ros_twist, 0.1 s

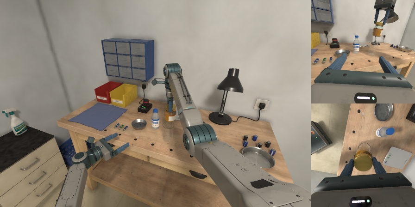R 804 -392 256, 9 -3 -100, 92 -37 10, 56. L 796 -104 115, 38 -93 0, -93 -38 0, 100. Camera 142 -36 676, 82 -33 -47, -38 -93 0

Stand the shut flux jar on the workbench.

right_twist: {linear: {x: -0.072, y: -0.191, z: -0.067}, angular: {x: 0.00, y: 0.03, z: -0.23}}
right_gripper: {position: 0.046}
left_twist: {linear: {x: 0.000, y: 0.000, z: 0.000}, angular: {x: 0.00, y: 0.00, z: 0.00}}
left_gripper: {position: 0.100}
